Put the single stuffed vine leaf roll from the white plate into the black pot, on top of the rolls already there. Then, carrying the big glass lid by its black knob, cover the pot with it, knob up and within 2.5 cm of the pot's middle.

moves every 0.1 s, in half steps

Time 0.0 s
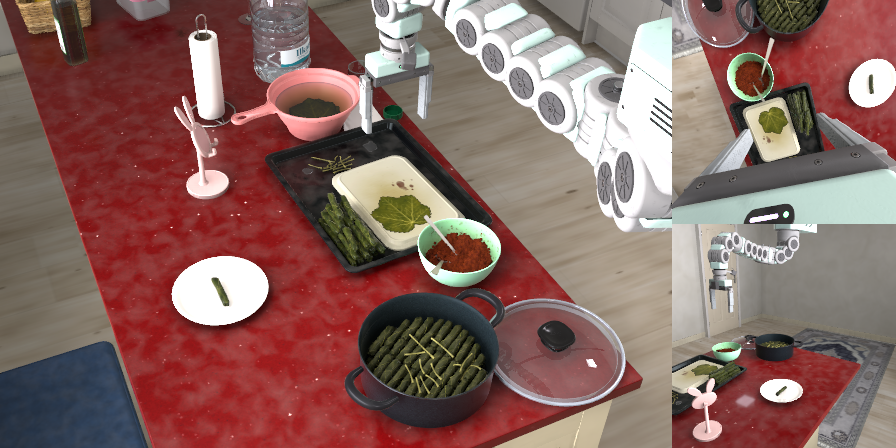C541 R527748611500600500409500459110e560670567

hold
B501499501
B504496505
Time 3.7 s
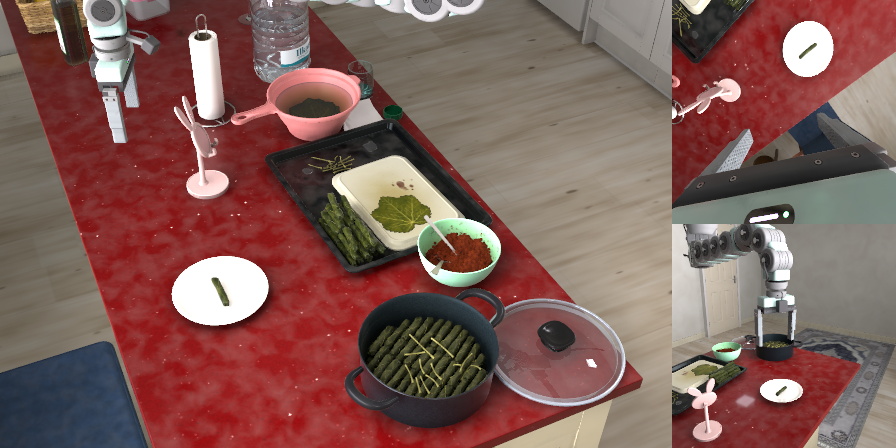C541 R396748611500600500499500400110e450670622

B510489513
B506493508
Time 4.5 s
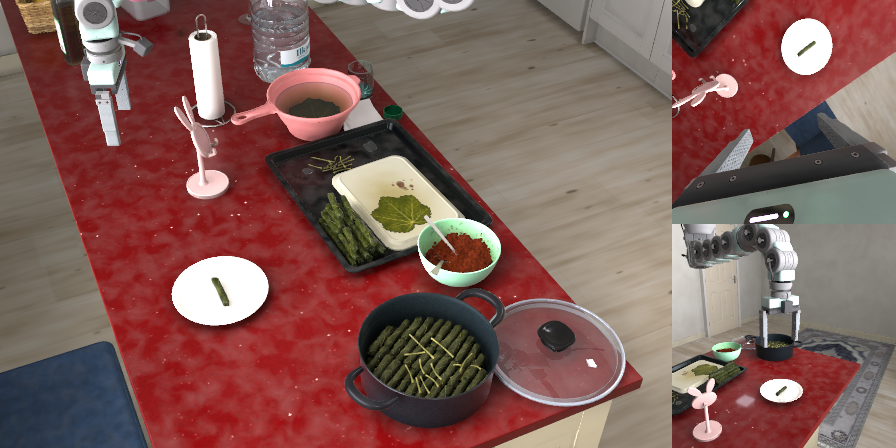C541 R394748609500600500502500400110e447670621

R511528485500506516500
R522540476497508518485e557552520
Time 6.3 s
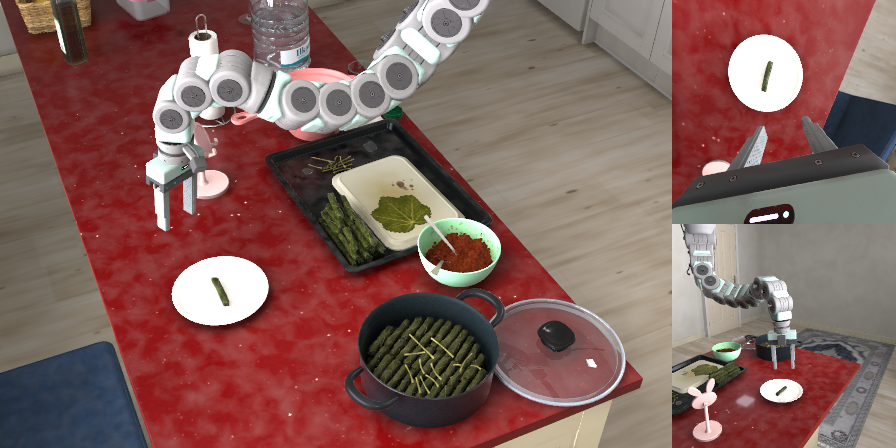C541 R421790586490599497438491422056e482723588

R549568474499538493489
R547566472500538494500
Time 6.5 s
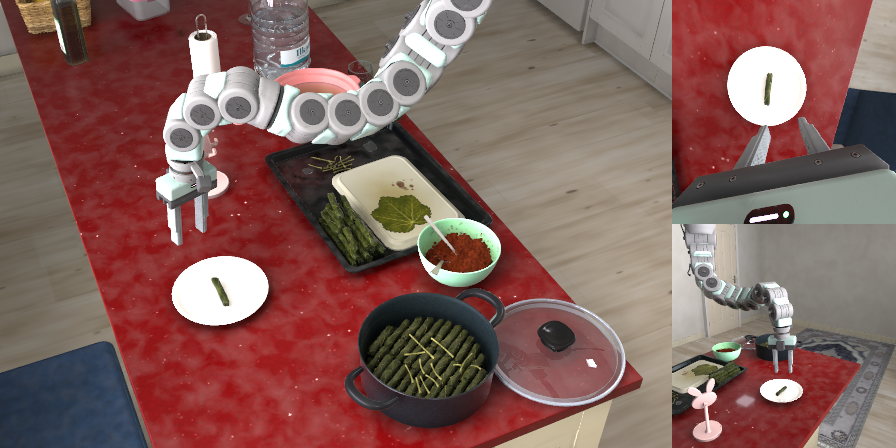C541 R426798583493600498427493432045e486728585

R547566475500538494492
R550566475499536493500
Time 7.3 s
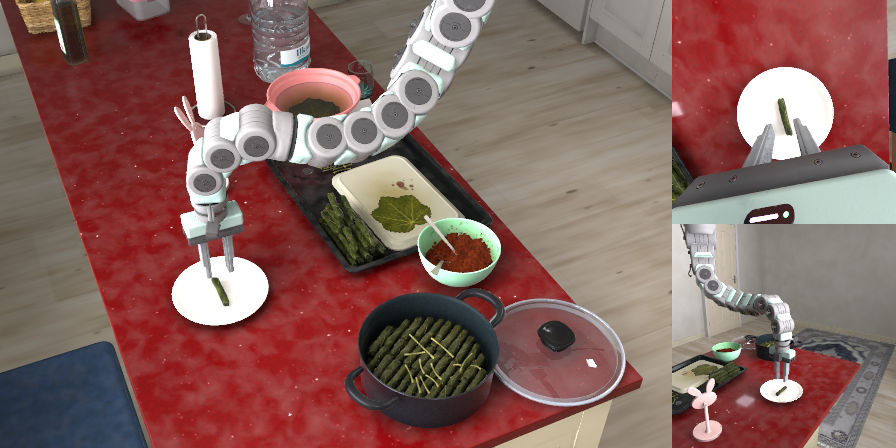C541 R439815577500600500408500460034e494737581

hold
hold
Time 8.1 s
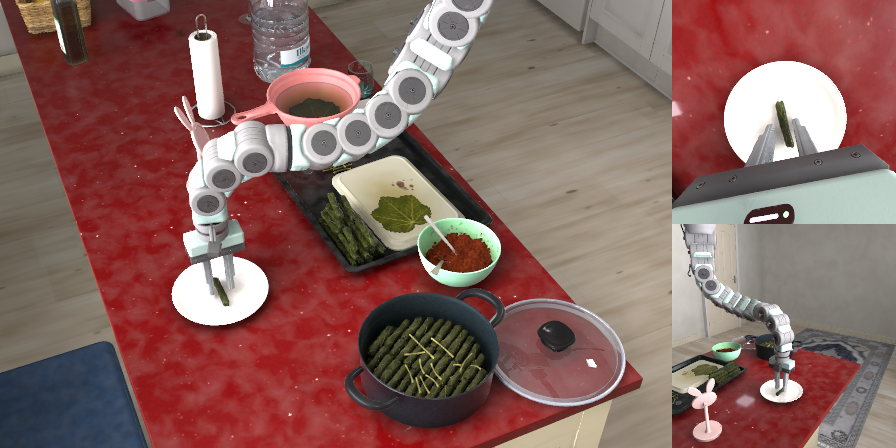C541 R439828577500600501408501460030e492744585

R500518500
hold
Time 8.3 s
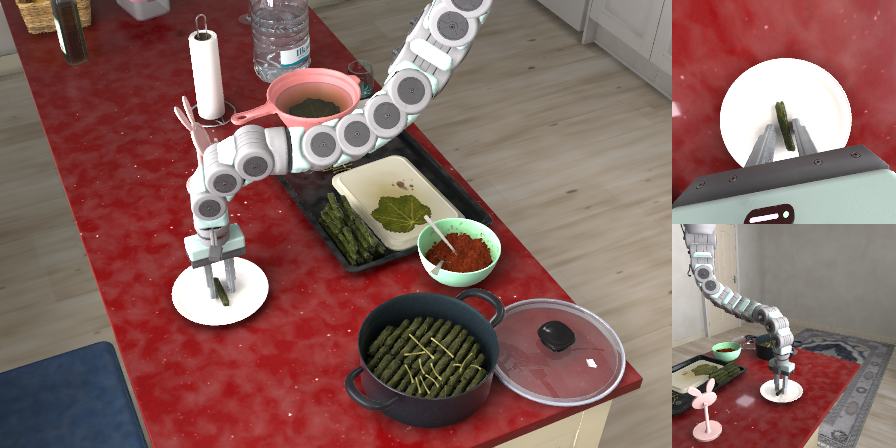C541 R439831577500600500408500460030e492745586

R499500498498500501497
hold
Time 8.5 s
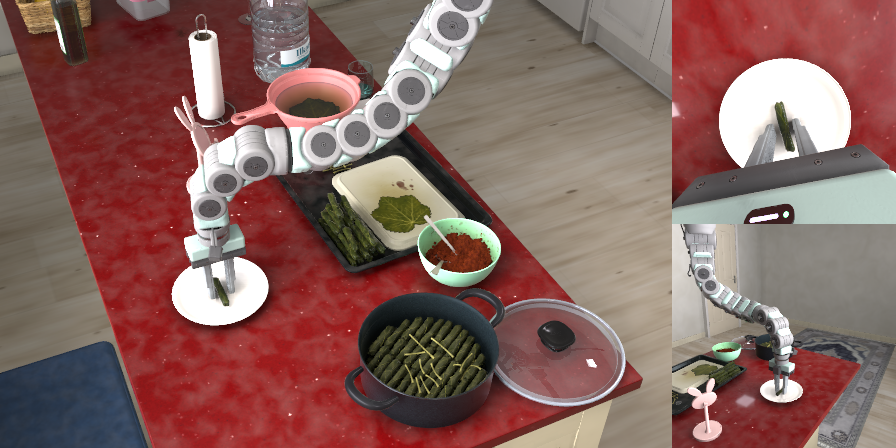C541 R439831577500600500408500460030e492745586

hold
R500500500502500499496
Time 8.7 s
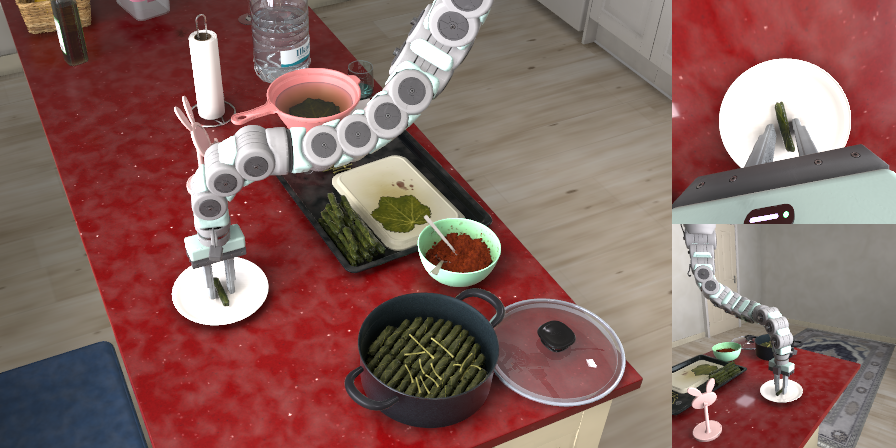C541 R439831577500600500408500460030e492745586

hold
R500500500500500500497
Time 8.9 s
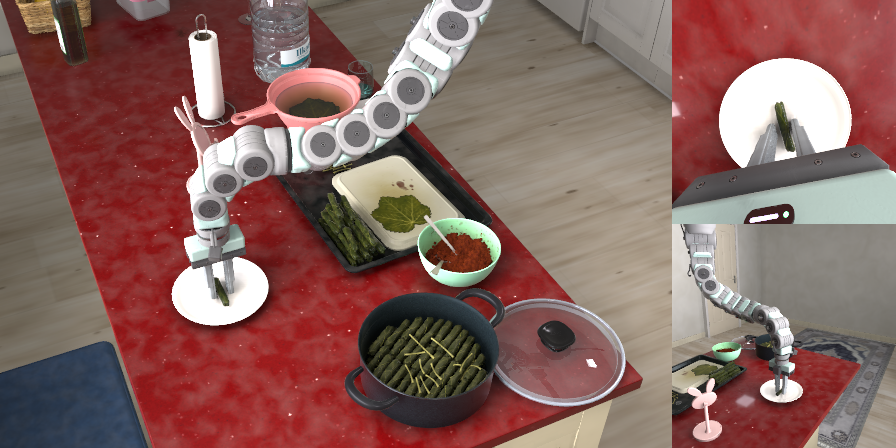C541 R439831577500600500408500460026e491745586

R500500500
R500500500500500500497
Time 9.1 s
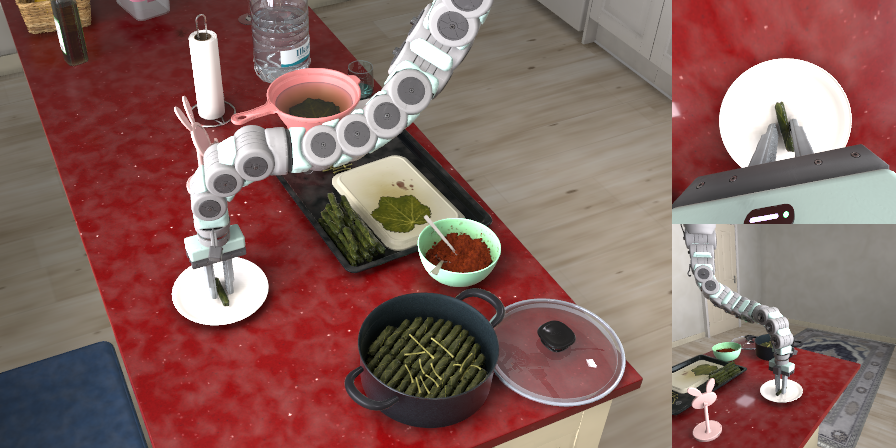C541 R439831577500600500408500460023e492745586

hold
R500500500500500500497
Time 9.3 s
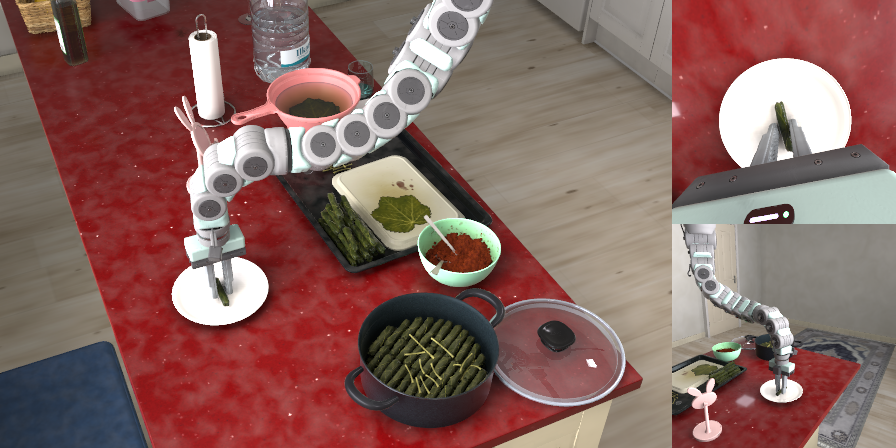C541 R439831577500600500408500460020e492745586

hold
R500500500500500500497
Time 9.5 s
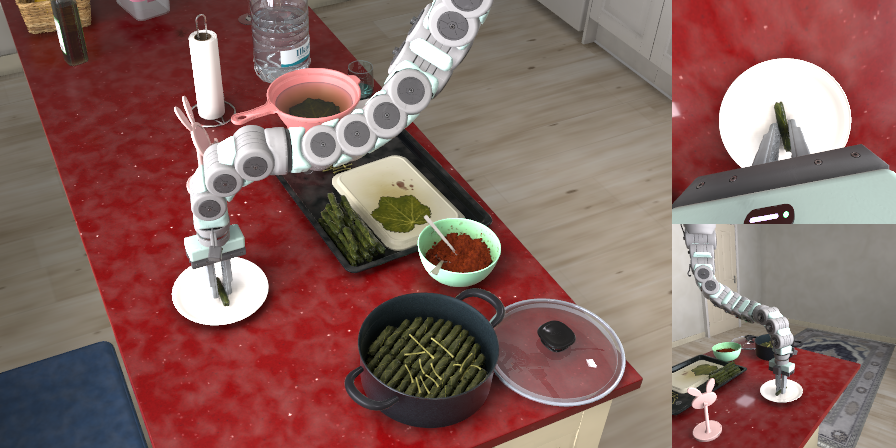C541 R439831577500600500408500460017e492745586

hold
R500500500500500500497
hold
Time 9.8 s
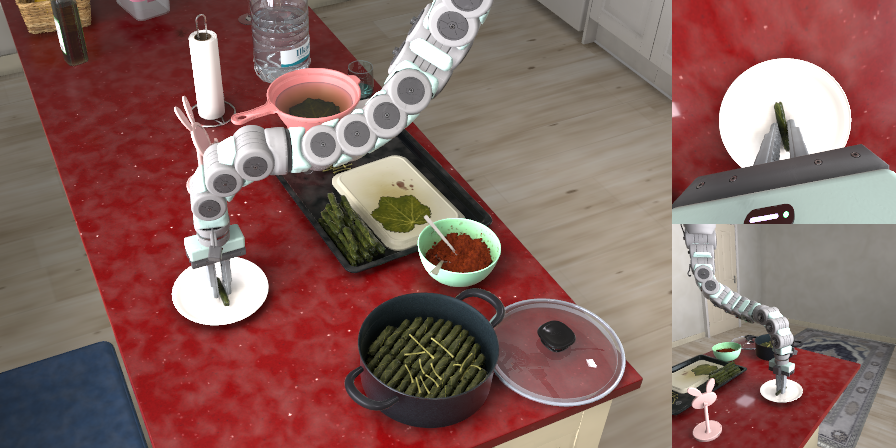C541 R439831577500600500408500460014e492745586

hold
hold
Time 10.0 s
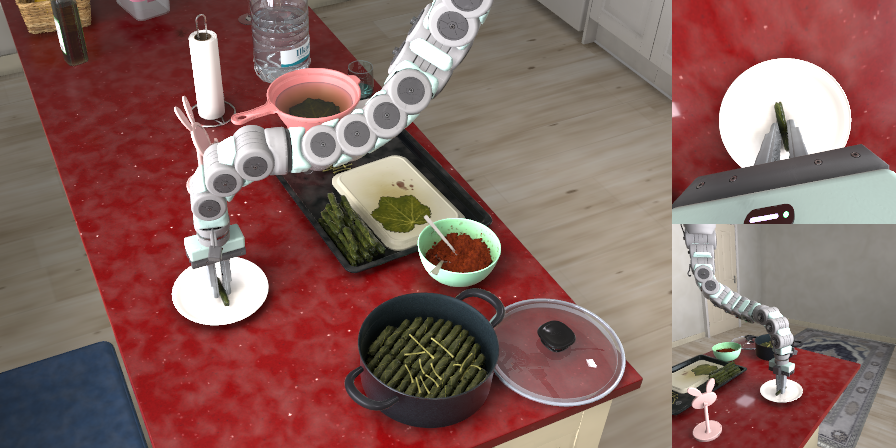C541 R439831577500600500408500460014e492745586

R500478500
R502454499
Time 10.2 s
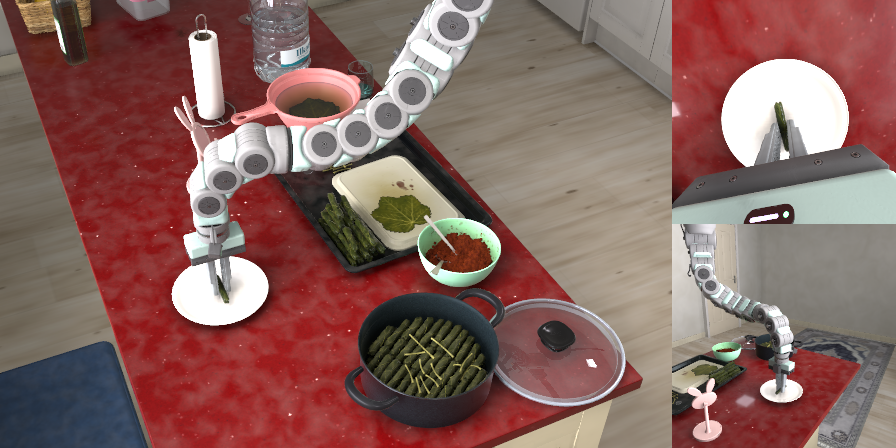C541 R439827577500600500408500460013e492744586

R505428493500498500497
R512410492500500500496
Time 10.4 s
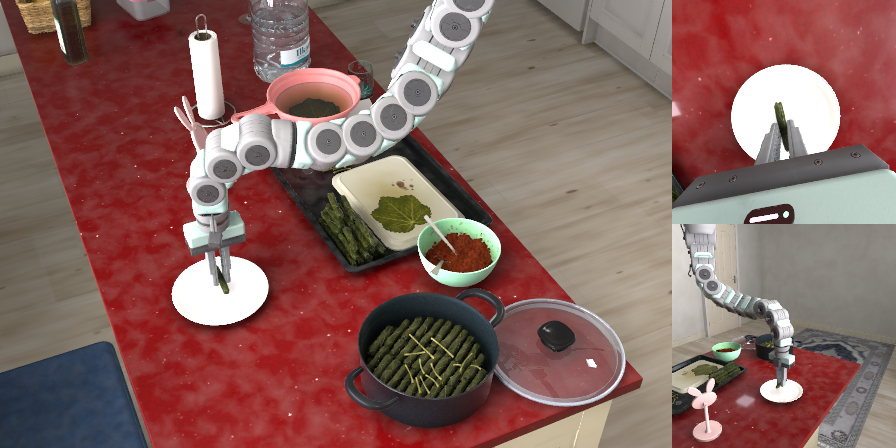C541 R439822577500600500408500460013e494741583

R528406484500500500508
R549414471e546452440
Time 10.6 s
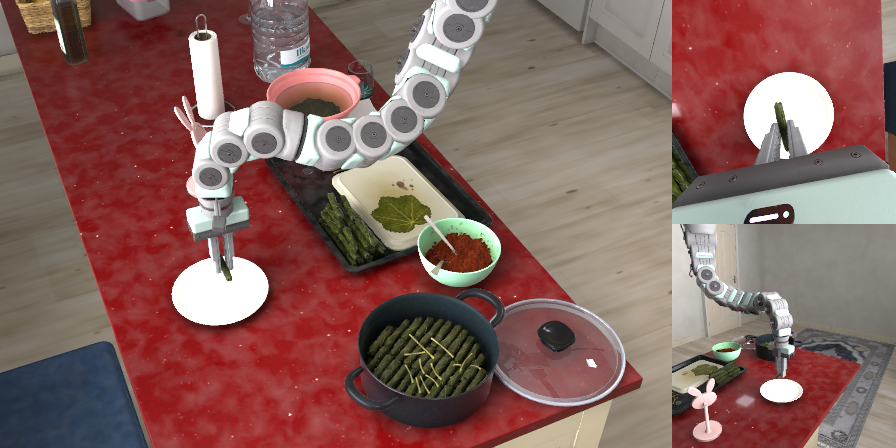C541 R443809575499600499408498460013e497737578

R568434460e562456434
R580452452
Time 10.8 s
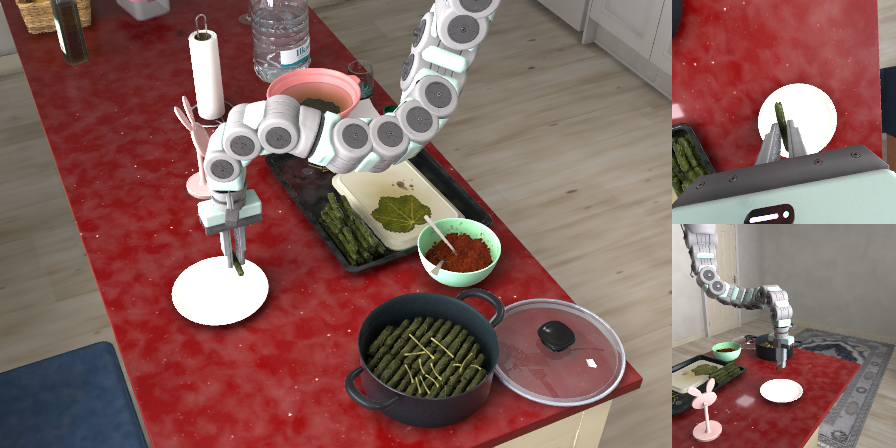C541 R449804571499600499408498460012e504732571

R590472451503500497508
R592486450
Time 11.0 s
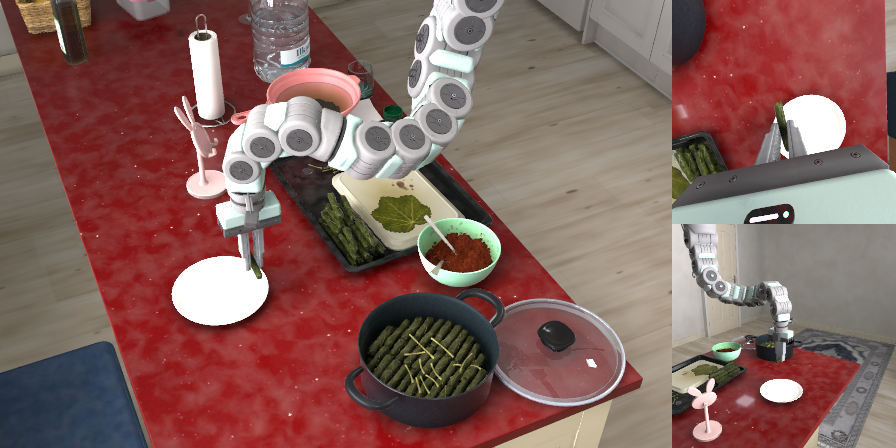C541 R461800565499600499408499460013e513730564

R593494449e585504458
R593496446e588506464
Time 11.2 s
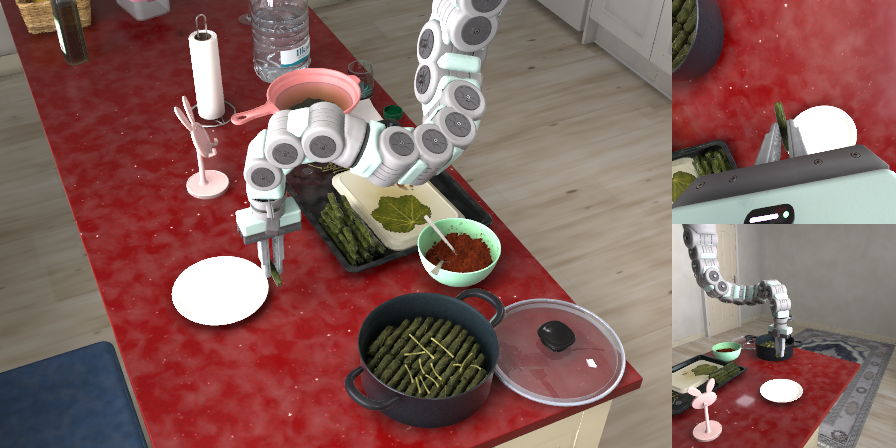C541 R468799561499600500408499460013e523730559

R595500445e589506468
R593500446e588510477
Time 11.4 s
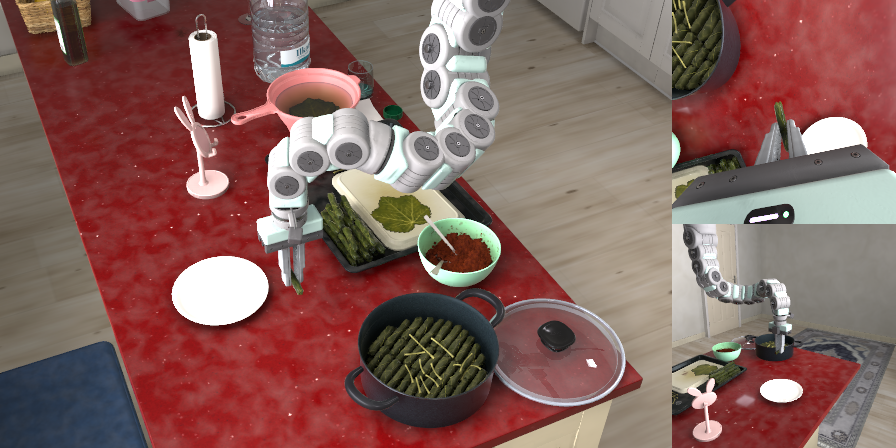C541 R478799555499600500408499460013e533730556

R595500447
R593500446
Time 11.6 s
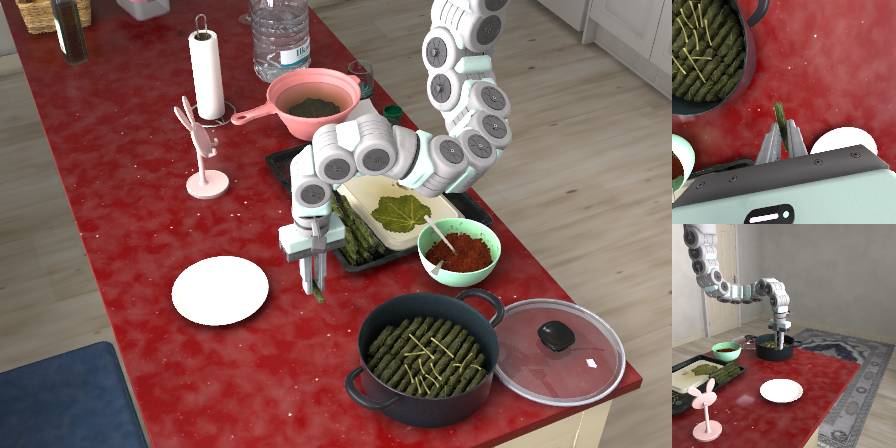C541 R491799548499600500408499460013e543731554

R595502445e583504489
R593500446e580506495
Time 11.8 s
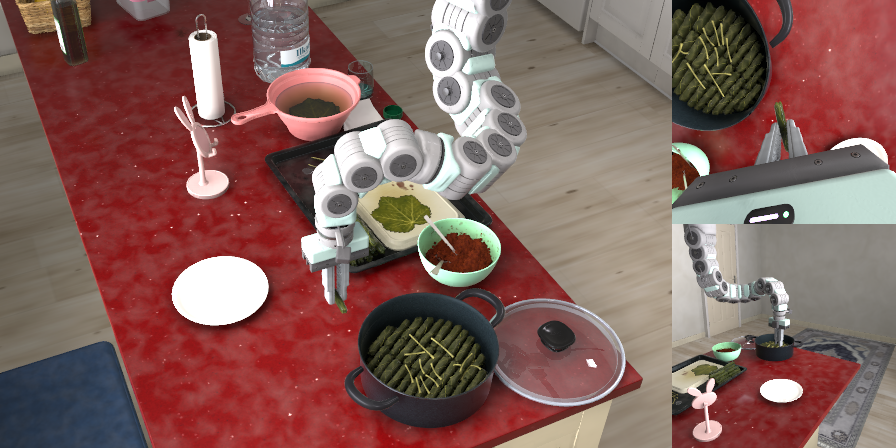C541 R499799543500600500408500460013e552731553

R592500447e578496496
R592500447e574498500
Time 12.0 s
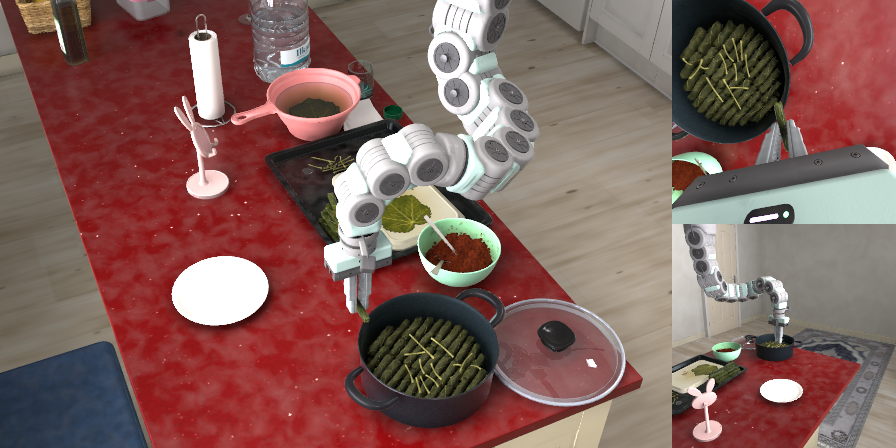C541 R509799537500600500408500460013e561730552

R593504446e569506504
R592510447e565502505
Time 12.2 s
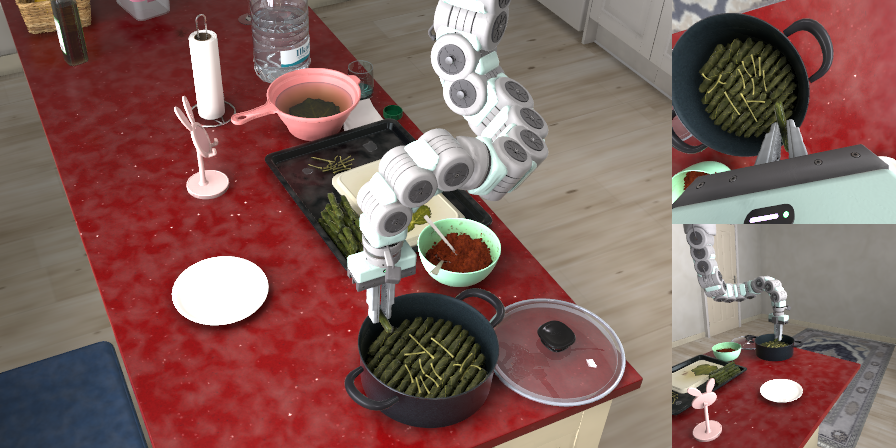C541 R522800530499600501408500460013e569731553

R587526448e554516511
R579544453e544524515
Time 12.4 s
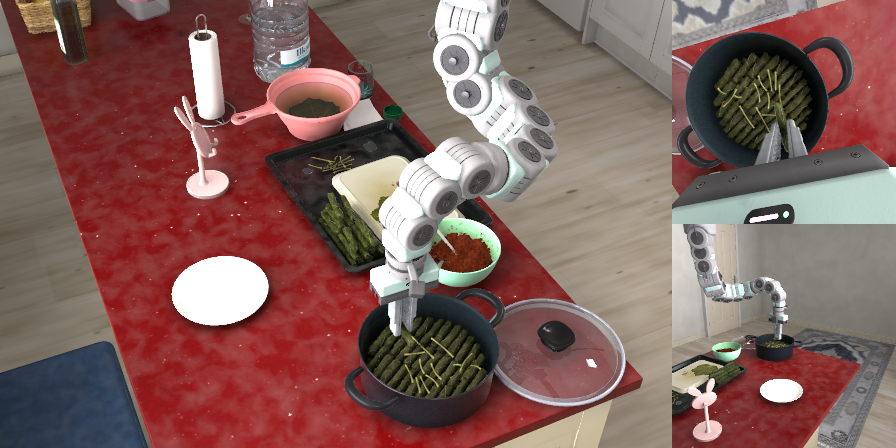C541 R531803525499600501408500460013e575732554

R559564467e527538519
R536574480e507550523
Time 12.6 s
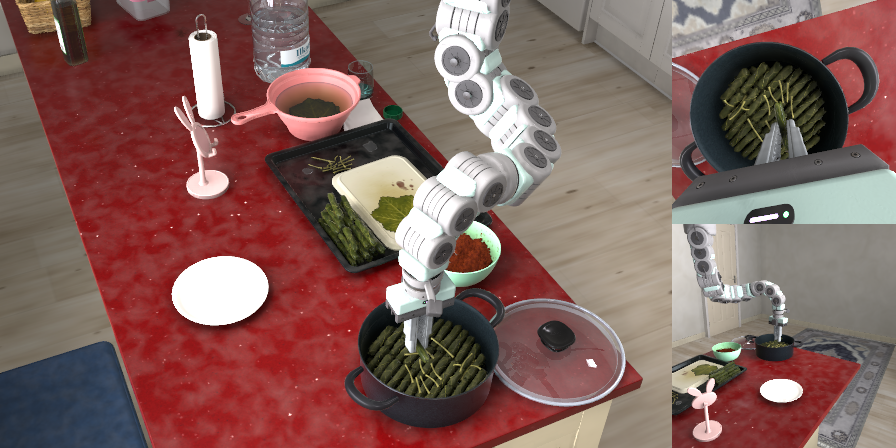C541 R536809522499600501408500460013e578736555

R516566494
R506548498497500500510
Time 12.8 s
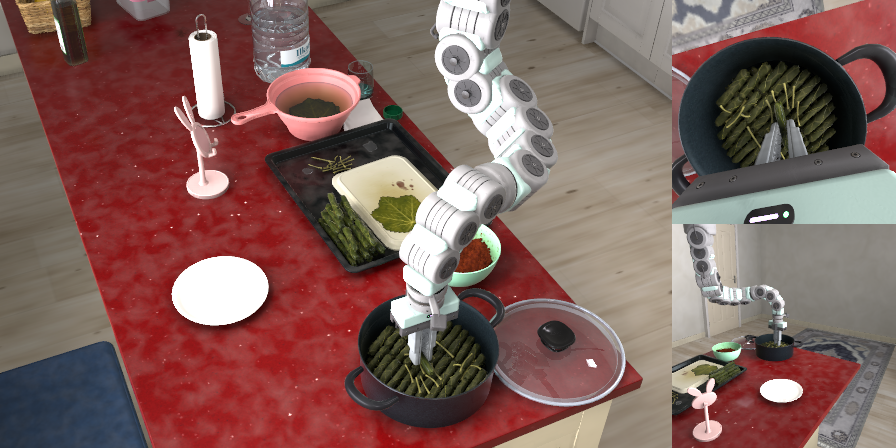C541 R538816521500600501408500460013e578741557

R499526498
R500508500499500498500
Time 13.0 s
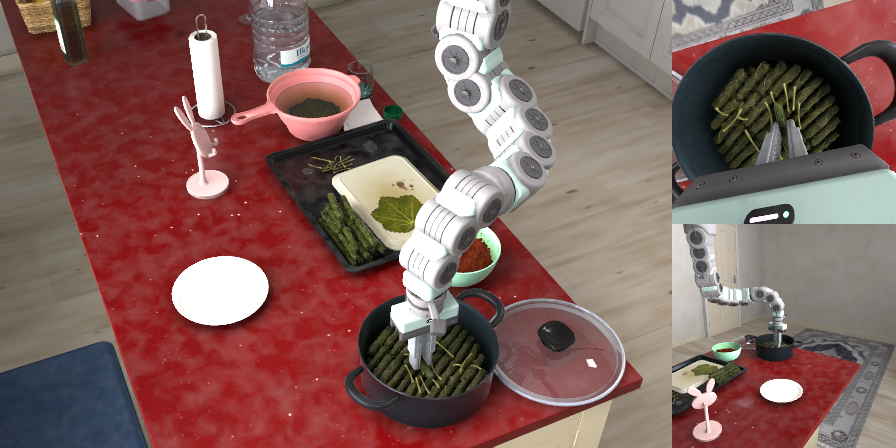C541 R538820521500600501408500460013e578743558

R498500501
hold
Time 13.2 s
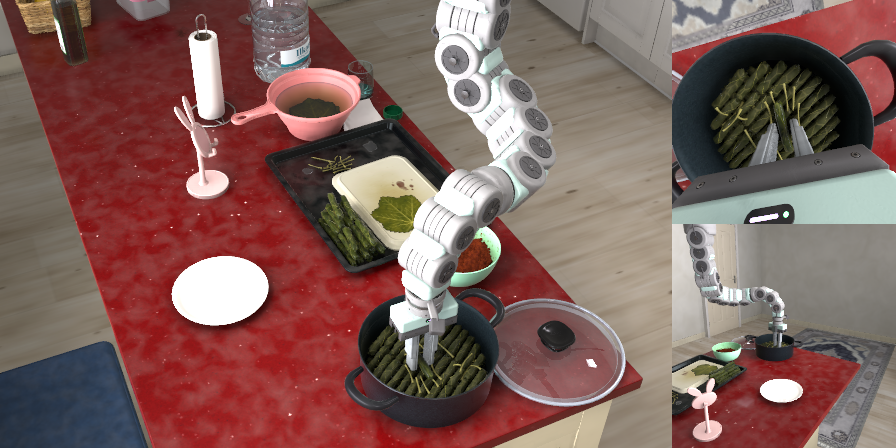C541 R538819521500600500408500460023e577742558

hold
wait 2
R500480500500500500506
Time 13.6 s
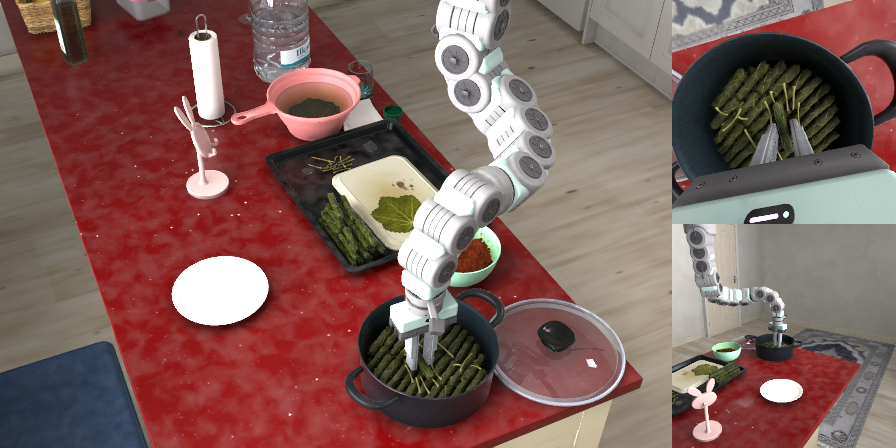C541 R538820521500600500408500460023e577742558

R503456500500500500519
R514434501
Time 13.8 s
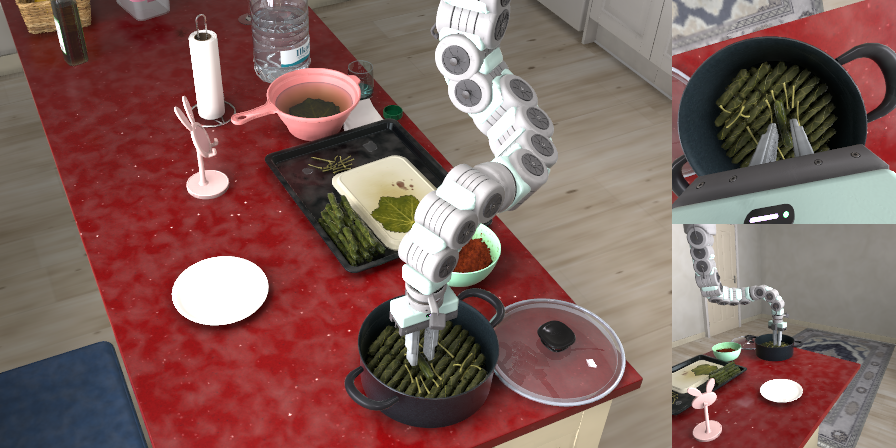C541 R538817521500600500408500460023e578740557

R528422508500498500531
R557432514
